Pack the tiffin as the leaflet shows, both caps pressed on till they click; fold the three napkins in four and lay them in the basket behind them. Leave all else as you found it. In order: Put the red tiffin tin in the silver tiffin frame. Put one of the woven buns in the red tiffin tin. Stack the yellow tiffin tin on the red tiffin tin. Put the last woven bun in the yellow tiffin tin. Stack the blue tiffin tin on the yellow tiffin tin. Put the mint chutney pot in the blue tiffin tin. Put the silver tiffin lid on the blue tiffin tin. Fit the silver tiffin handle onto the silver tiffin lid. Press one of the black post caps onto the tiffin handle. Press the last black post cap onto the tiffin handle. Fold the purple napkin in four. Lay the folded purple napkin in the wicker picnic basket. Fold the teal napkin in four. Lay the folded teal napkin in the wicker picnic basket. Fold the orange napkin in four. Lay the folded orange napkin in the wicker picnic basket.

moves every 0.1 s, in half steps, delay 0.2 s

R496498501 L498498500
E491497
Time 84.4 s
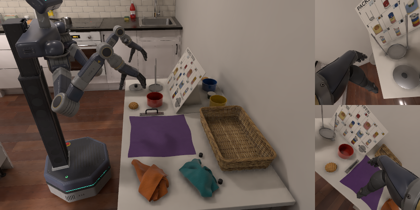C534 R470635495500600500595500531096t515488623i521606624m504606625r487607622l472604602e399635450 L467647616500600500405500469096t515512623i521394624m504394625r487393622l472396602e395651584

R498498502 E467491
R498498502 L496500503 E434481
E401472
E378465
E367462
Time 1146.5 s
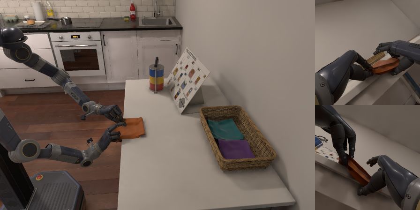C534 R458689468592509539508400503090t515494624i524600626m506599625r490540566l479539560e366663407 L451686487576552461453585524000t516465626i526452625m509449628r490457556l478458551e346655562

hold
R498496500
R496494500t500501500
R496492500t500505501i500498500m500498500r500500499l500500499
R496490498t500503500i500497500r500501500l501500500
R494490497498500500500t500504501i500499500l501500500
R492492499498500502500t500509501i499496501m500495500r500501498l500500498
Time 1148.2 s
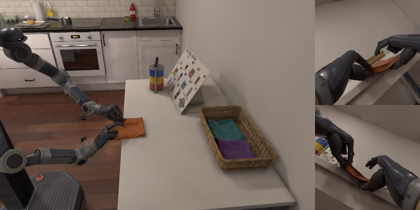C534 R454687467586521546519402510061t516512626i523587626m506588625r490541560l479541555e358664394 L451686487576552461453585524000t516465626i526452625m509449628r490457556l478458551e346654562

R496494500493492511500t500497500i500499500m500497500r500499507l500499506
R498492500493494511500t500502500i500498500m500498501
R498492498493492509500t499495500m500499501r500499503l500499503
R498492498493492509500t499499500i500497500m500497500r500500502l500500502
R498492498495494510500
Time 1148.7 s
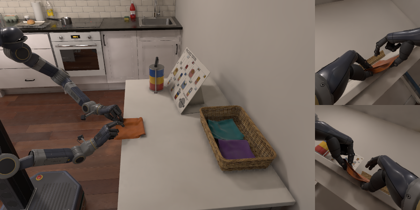C534 R453686467580534549529406519052t516515625i523583626m506582625r490540564l479539558e355663387 L451686487576552461453585524000t516465626i526452625m509449628r490457556l478458551e346654562

R498492498495494510500i500498500
R498496500495496506500t500505500m500498500
R498498500498498504500t500501500m500499500
hold
hold
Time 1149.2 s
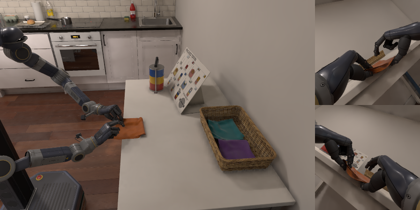C534 R453685467574543552535410525050t515514625i523579626m506579625r490540566l478539560e356660382 L451686487576552461453585524000t516465626i526452625m509449628r490457556l478458551e346654561

hold
R498496500i500499500
R500496500498498502500t500502500i500497500m500498500
R500494498t501505499l500500499
R500492496498498504500t500503500i500497500m500497500l501500500
R502492498495498506500t500504500
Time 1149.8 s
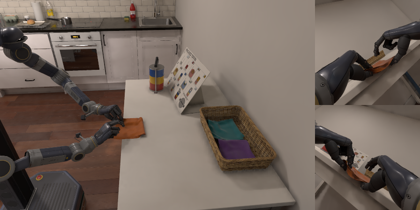C534 R453685467573545552536411526048t515515625i523578626m506578625r490540566l478539560e356660381 L451686487576552461453585524000t516465626i526452625m509449628r490457556l478458551e346654561

R502490498495496508500t500509499i500495499m500495499r500500498l500500498
R504492496495498506500t500501500i500498500m500498500r499500500l500499500
R504494496t500505499i500496499m500497499r500500499l500500499
R504498498498500502500t500501500i500498500m500498500r500500501l500500501
R504498498498500504500t500503500i500496500m500496500r500500501
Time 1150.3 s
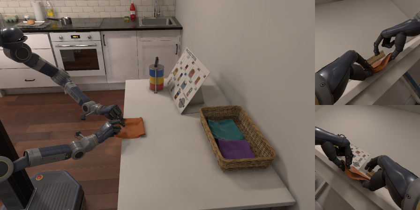C534 R454683466569550552540414530034t515524624i523573625m506573625r490540565l479539558e357658379 L451686487576552461453585524000t516465626i526452625m509449628r490457556l478458551e346654561

R502498498t500502501
R500500498498500502500t500503500i500496500m500496500
R500502498t500504500i500496500m500496500
R498502496t500504500i500496500m500496500
R496504496t500504500i500496500m500496500
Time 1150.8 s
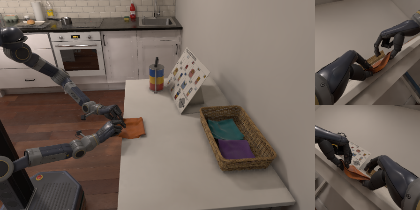C534 R455683466568553551542415532027t515526624i523568625m506569625r490540566l479539559e358657378 L451686487576552461453585524000t516465626i526452625m509449628r490457556l478458551e346654561

R496504498t500504500i501496500m500493500
R498504498500500502500t500504500i500496500m500496500
R496504498t500504500i500496500m500496500
R496504498t499504500i500495500m500496500
Rt499504500i500495500
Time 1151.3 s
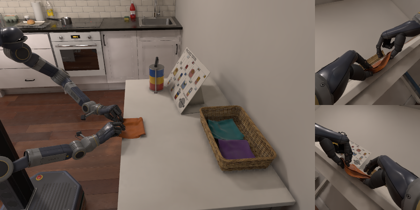C534 R455684465567554551543416532014t516532624i524562625m506561625r490540566l479539559e358657378 L451686487576552461453585524000t516465626i526452625m509449628r490457556l478458551e346654561

R498502500498500500500t500504500i500495500m500496500
Rt500504500i500495500m501496500
Rt500505500i500495500m501496500
Rt500505500i500495500m500496500
Rt500506500i500494499m500495500
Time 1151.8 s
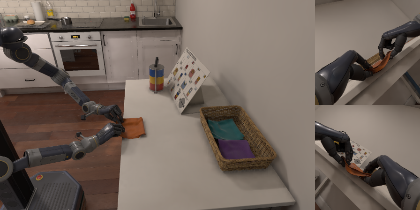C534 R455686465567554550543416533002t515538624i524555626m506555625r490540566l479539559e357657378 L451686487576552461453585524000t516465626i526452625m509449628r490457556l478458551e346654561

Rt500508499i499493498m500494499
Rt500503499m500493499
Rt501510496m499495497
Rt501519493i497491497m498491495r500500498l500500498
Rt502527490i496488495m498489493r500500497l501500497
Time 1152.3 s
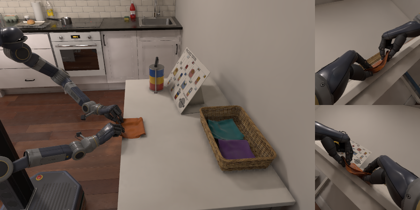C534 R455686465567554550543416533000t515537626i525552626m507553627r490540566l479539559e357657378 L451686487576552461453585524000t516465626i526452625m509449628r490457556l478458551e346654561

hold
R498498498r500500497l501501497
Rr500500497
Rl500500498
Rr500500497l500500498
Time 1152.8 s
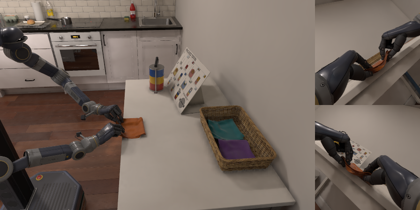C534 R455685464567554550543416533000t515538626i525551626m506552626r490540563l479539556e357657378 L451686487576552461453585524000t516465626i526452625m509449628r490457556l478458551e346654561

R498496500l500500498 L498494500500500502500
R500490500r500501497l500501498 L500488500502500502500
R502480500500500502500l500501498 L504480500502500502500
R504472498 L506472501502500502500t502472489
R506462499498498502500r500501499l500501499 L508462499502502504500
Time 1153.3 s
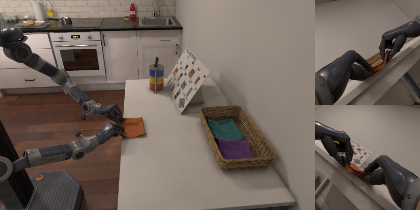C534 R455685464567554550543416533000t515539626i525551626m506553626r490540558l479540553e357657378 L451685487575553461452585524000t516465626i526452625m509449628r490457556l478458551e346654562

R510454499498498504500 L512454499503502506500
R512452497498498504500r500501499 L514450499503502506500e504498502
R512452495498498504500r499501499 L514450497504502504500e504502496
R512452495496498504500 L516452495504502504500e501510484
R514452495496498504500r499501499 L517452493504502504500
